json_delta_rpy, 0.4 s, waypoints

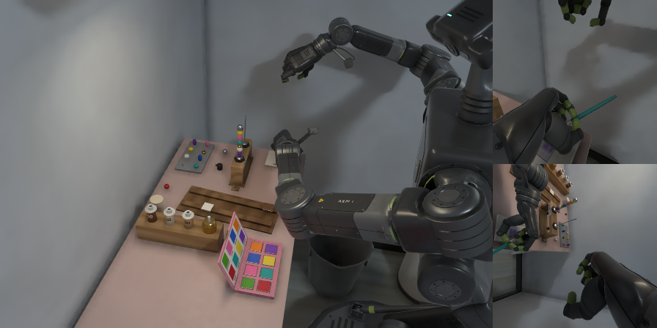R 500 -442 222, 40 -30 -87, 60 80 0, 23, tips 16 21 106, 17 73 107, 6 44 74, -10 40 66, -22 39 60. L 438 -345 31, -27 -67 -69, -77 58 -26, 0, tips 19 -36 106, 19 -54 107, 7 -45 62, -10 -43 56, -22 -42 51. Base. Camera 204 805 824, 27 -75 -60, -93 -36 3

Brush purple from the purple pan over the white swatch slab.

{"right": {"position": {"x": 0.4, "y": 0.8, "z": 0.2}, "rotation": {"roll": 0.0, "pitch": -0.1, "yaw": 0.0}, "thumb": {"thumb_x": -0.2, "thumb_y": 0.3, "thumb_z": 0.0}, "index": {"index_x": -0.3, "index_y": 0.8, "index_z": -0.2}, "middle": {"middle_x": 0.0, "middle_y": 0.0, "middle_z": 0.1}, "ring": {"ring_x": 0.0, "ring_y": 0.1, "ring_z": 0.0}, "little": {"little_x": 0.9, "little_y": -0.5, "little_z": 0.2}}, "left": {"position": {"x": 5.1, "y": 31.1, "z": 0.1}, "rotation": {"roll": -0.1, "pitch": -0.1, "yaw": 0.1}, "thumb": {"thumb_x": -1.0, "thumb_y": -6.0, "thumb_z": -3.0}, "index": {"index_x": 1.4, "index_y": 7.1, "index_z": -5.0}, "middle": {"middle_x": 0.0, "middle_y": 0.0, "middle_z": -0.1}, "ring": {"ring_x": 0.2, "ring_y": 0.1, "ring_z": 0.0}, "little": {"little_x": 0.4, "little_y": 0.0, "little_z": 0.0}}}
